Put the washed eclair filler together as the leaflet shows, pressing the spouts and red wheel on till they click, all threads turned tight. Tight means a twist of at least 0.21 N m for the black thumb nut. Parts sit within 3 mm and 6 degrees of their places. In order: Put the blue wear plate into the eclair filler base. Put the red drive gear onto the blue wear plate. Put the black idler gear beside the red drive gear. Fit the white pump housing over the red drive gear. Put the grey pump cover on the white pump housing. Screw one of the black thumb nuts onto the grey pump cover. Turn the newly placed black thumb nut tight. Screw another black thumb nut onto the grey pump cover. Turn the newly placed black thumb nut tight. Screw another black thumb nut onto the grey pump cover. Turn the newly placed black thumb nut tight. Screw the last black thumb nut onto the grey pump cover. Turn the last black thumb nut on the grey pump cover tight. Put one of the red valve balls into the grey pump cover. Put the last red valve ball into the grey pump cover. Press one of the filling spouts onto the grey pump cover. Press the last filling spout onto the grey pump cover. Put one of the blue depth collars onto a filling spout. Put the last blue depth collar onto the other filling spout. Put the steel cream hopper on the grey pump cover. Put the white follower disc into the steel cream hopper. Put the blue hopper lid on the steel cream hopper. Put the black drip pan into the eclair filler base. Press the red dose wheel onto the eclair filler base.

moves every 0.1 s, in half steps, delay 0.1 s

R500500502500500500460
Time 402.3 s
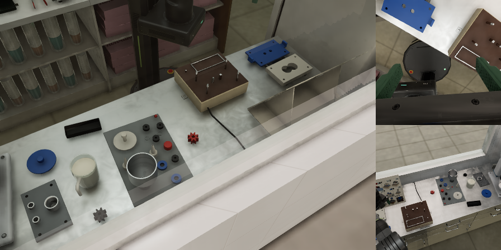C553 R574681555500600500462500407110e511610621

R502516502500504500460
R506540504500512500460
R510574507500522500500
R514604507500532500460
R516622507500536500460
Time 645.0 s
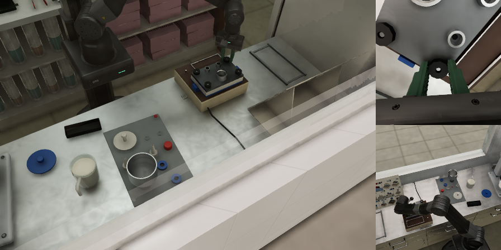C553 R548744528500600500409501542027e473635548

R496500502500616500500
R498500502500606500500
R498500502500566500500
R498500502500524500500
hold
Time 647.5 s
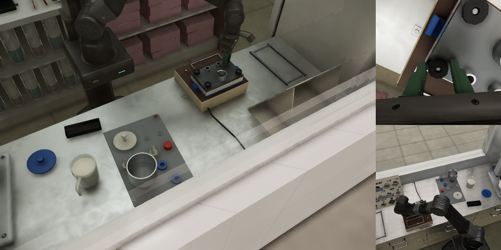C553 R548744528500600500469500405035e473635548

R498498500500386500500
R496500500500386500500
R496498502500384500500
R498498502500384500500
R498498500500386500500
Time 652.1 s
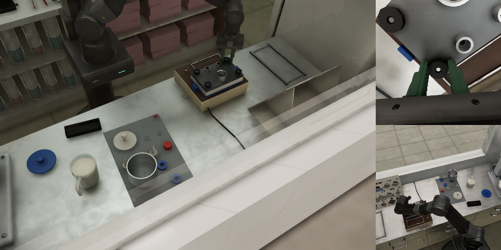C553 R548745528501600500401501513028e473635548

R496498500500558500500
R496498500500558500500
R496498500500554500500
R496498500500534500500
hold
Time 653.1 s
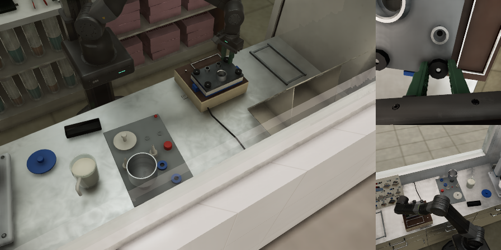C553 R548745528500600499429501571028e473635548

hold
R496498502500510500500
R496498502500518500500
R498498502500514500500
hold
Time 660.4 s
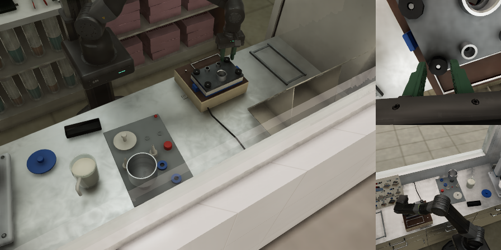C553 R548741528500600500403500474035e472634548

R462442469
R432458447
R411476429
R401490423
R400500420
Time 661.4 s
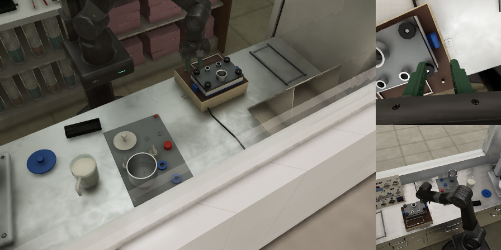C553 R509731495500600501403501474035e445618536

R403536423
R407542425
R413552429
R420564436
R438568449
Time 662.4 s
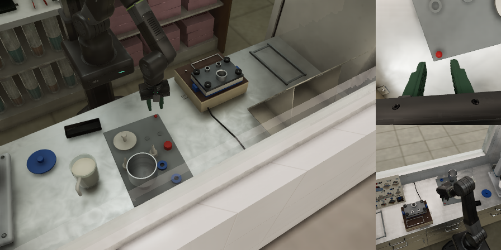C553 R474756467500600500403500474035e444624515

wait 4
R500500502
hold
hold
hold
R496516504500500500491
R496534506
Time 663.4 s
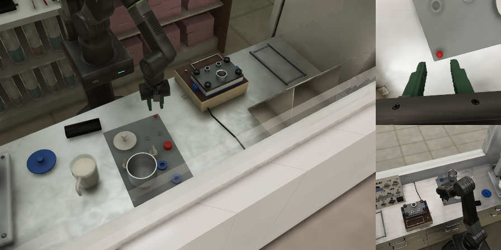C553 R474756467500600500403500474035e444624515

R496550504
R496556504
R496548502
R498532502
R500514502
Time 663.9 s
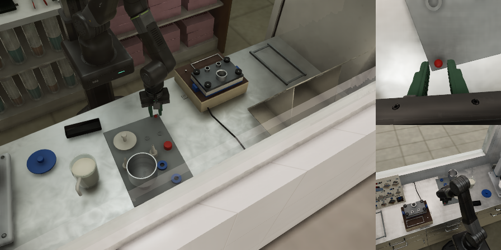C553 R473769468500600500403500474026e451630509

hold
hold
R498498500
hold
hold
R498498502500500500474
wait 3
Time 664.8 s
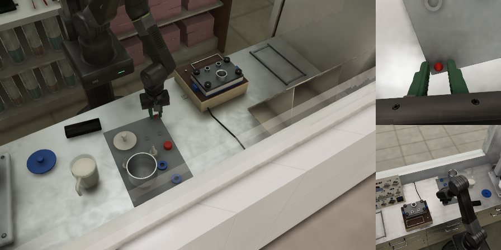C553 R473771468500600500403500474026e453631508

hold
hold
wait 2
R500484502
R500458502
R511428513
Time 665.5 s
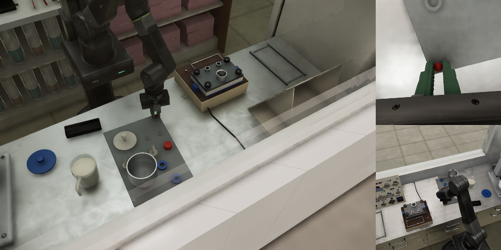C553 R474770468500600500403500474012e452630508

R534406529
R559402548
R576412564
R589426573
R595436577
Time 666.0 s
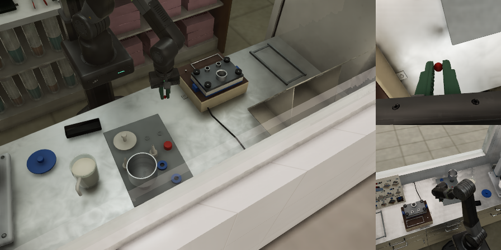C553 R485747478500600500403500474012e444620525

R598446579
R600454582500500498500
R602464584
R604472586
R606486586
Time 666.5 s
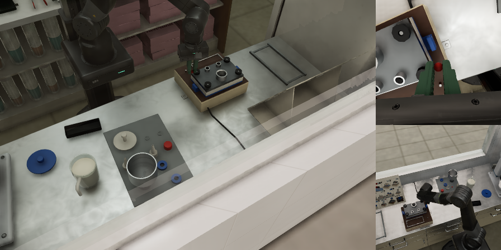C553 R512733499500600499403500474012e448619537

R606502584
R587520571
R559540548
R530538524
R510520507
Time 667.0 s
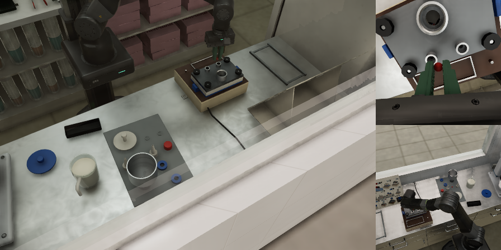C553 R537735519500600499403499474012e463627545

hold
R496500500
hold
hold
hold
hold
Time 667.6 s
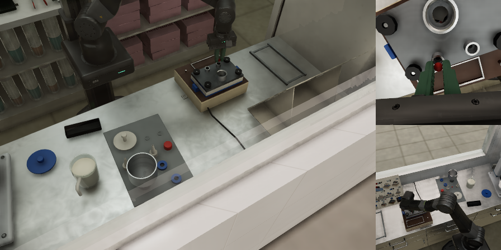C553 R539738520500600500403500474012e465628545

hold
R498502500
R498506498
R498508498
R498510500
R498510502
R498510502
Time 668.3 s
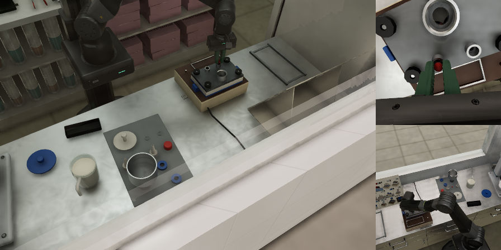C553 R539740520500600500403500474012e466629544

R498506500
hold
hold
R498498500500500500514
hold
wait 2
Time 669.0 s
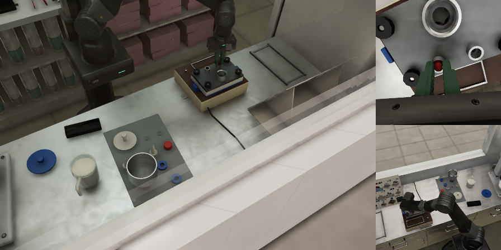C553 R539742520500600500403500474012e467630544

hold
hold
hold
R496482500
R496456500
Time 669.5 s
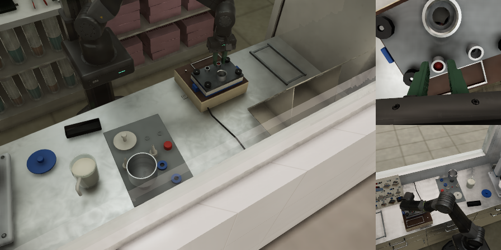C553 R539741520500600500403500474026e467630544

R482438479
R462436449
R442448420498500498500
R427464398496500500500
R420480388496500500500
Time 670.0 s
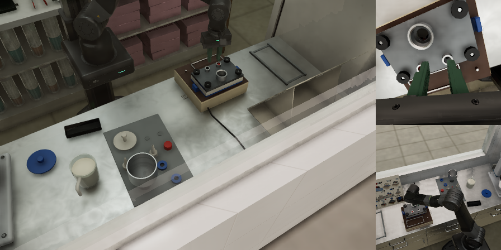C553 R530727507501600499403501474026e457623541

R418490386496500500500
R418496386496500500500
R418502388496500500500
R416508386494500500500
R416512386
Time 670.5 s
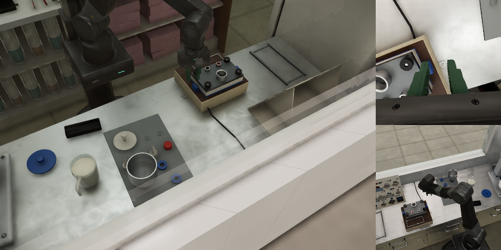C553 R508726476502600496403501474026e446620530

R418514388496500500500
R420518388494500500500
R420524388
R420528388496500500500
R420534390496500500500
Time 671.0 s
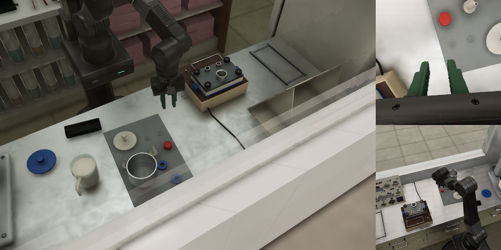C553 R486731445502600493403500474026e441622516

R422540392494500500500
R425552396494500500500
R431564403
R447570424496500500500
R467568453
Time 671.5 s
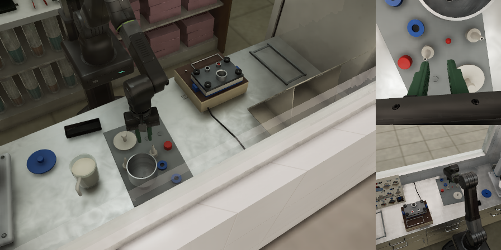C553 R466745417503599490404500474026e439631496

R484548479
R494522494
hold
hold
hold
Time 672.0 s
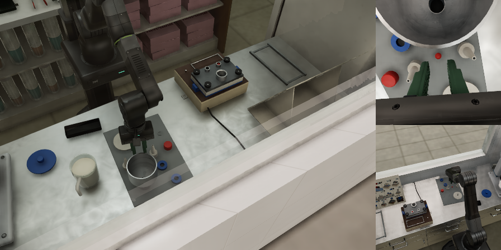C553 R463753412503599489404500474026e439637488

hold
R502498504
hold
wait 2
R500520504
R500542504
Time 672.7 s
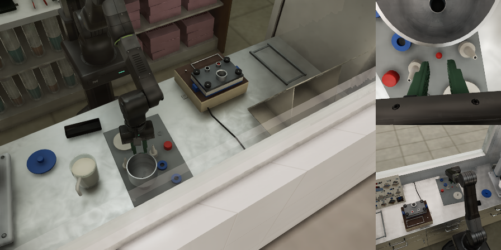C553 R463753413503599489404500474026e440637488

R500560504
R498566502
R498556502
R498538502
R500516502
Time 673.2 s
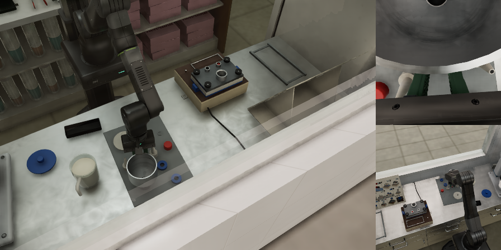C553 R463768413503599489404500474026e443644482

R500504502
hold
hold
R500498502498500500474
hold
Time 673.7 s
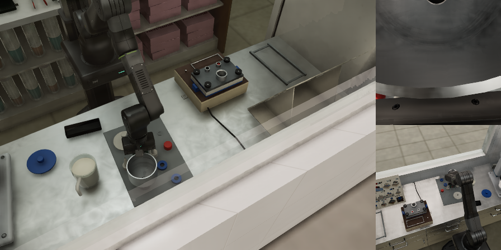C553 R463771413503599489404500474026e444645481

R500498502500500500500
hold
hold
hold
R498484502
R498460502
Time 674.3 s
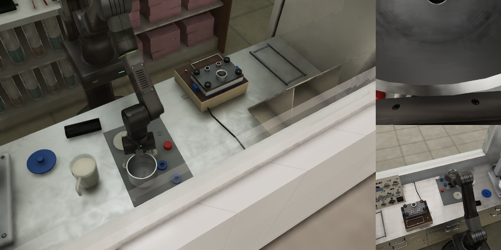C553 R463771413503599488404500474012e444645481

R500428502
R502402504
R512394523
R532404554
R552424582
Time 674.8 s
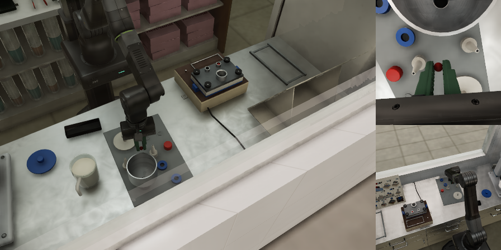C553 R465748416503599488403500474012e439635491

R563442599
R566458607
R568468611
R570476611
R570482613
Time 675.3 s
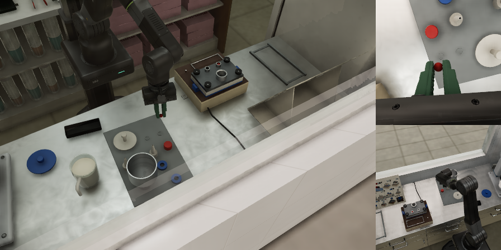C553 R483735444503599488403500474012e440623512

R570486613
R570490613
R570492613
R570496613
R570498611
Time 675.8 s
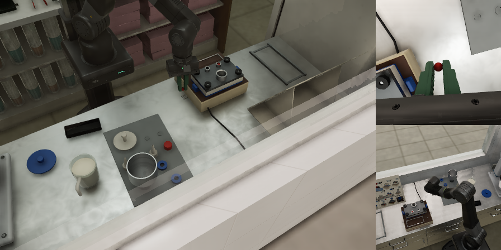C553 R502732475503599488403499474012e444619528

R572502612
R570508611
R568514611
R559520595
R545526571
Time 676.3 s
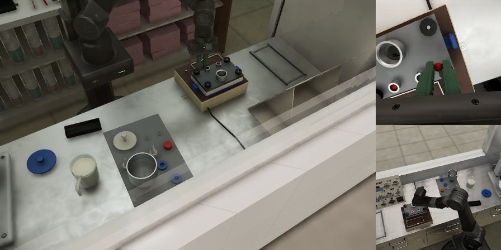C553 R521734505503599488404499474012e451620541

R527524542
R511510517
hold
hold
R498500500
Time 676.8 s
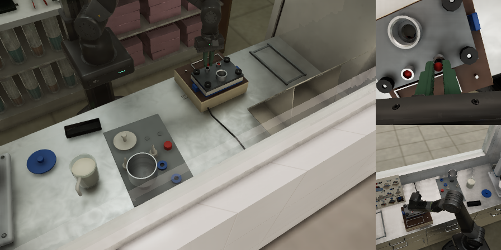C553 R527738512503599488404500474012e457623545

hold
hold
R496500498
hold
hold
hold
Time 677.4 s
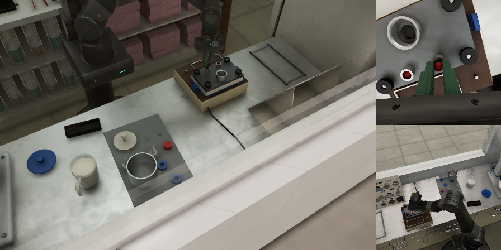C553 R527739512503599488404500474012e457623544

R498500500
R498504502
R496508502
R496510502
R498510500
R498506500
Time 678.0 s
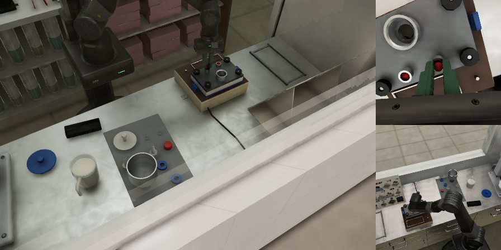C553 R526741513503599488404500474012e458624544

R498502500
hold
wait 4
R498496500
hold
hold
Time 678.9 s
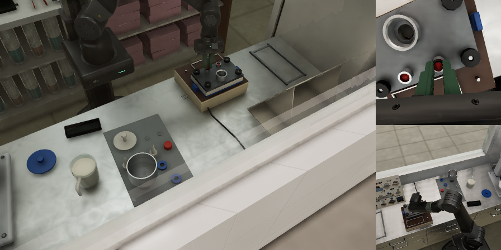C553 R527741512503599488404500474012e458624544

R496498500500500500516
hold
hold
R498500500
R498498500
R498482500
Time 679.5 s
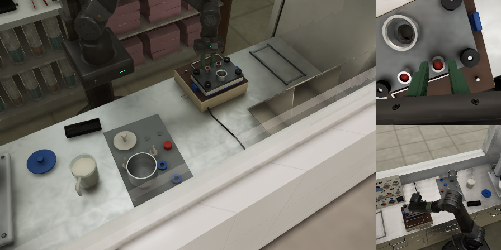C553 R526741512503599488404500474028e458624544

R498460500
R487448483
R473450458502500500500
R457462429
R445480408504500500500
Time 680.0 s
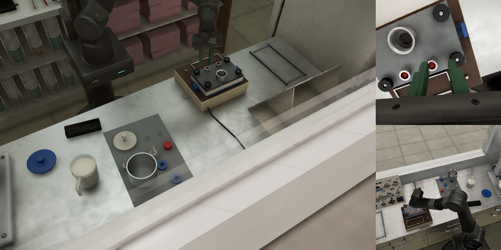C553 R523731506503599489404500474028e452620543

R438494395504500502500
R436502391504500502500
R436508393504500502500
R436512393
R436516393502500500500
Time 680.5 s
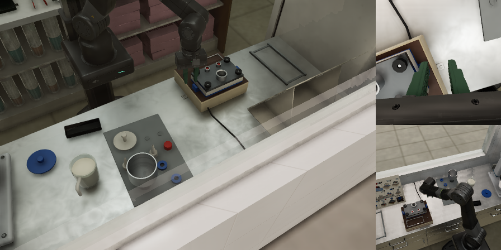C553 R508730480502600493404500473028e446619531

R438518393504500500500
R438520395504500502500
R438524395502500502500
R438528395502500502500
R437530397502500500500
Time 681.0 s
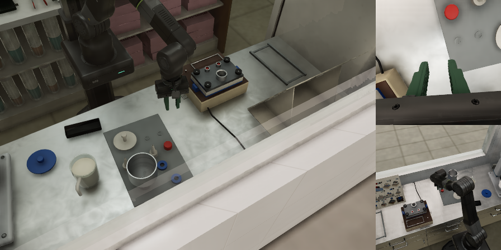C553 R491736451501600497404500473028e445624514

R439534401502500500500
R443540406502500502500
R454544422502500502500
R468542447
R484528475500500500500
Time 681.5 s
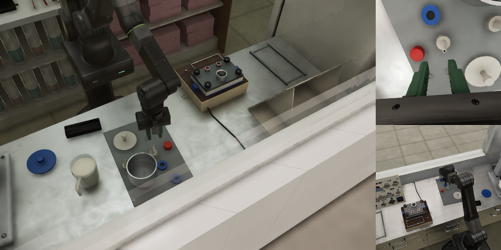C553 R475748423500600500404500473028e445635495

R495510492
hold
hold
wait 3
R500498504
R502498504
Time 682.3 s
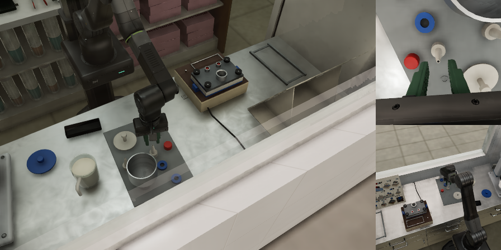C553 R474750421500600500404500473028e445637491

hold
hold
hold
R496518502
R496540502
R496556502
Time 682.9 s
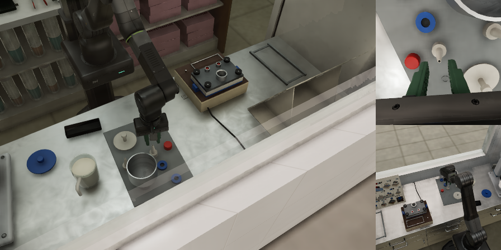C553 R474751422500600500404500473028e445638491

R498562502
R500552502
R500534502
R498514502
R498504502
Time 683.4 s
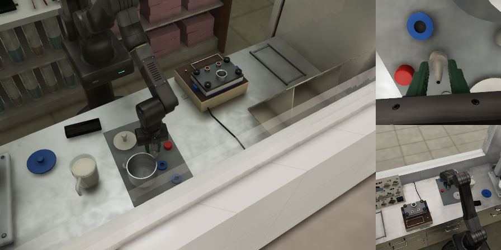C553 R474765422500600500404500473028e449644485

hold
hold
R500498502500500500472
hold
hold
hold
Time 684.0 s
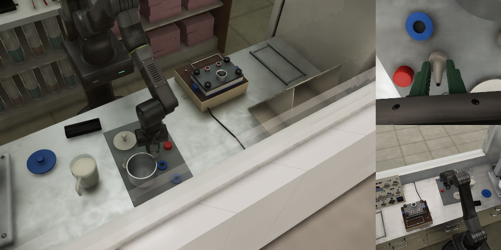C553 R474766422500600500404500473015e449645485

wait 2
R500486502
R500462502
R507434513
R520410534
R534404557
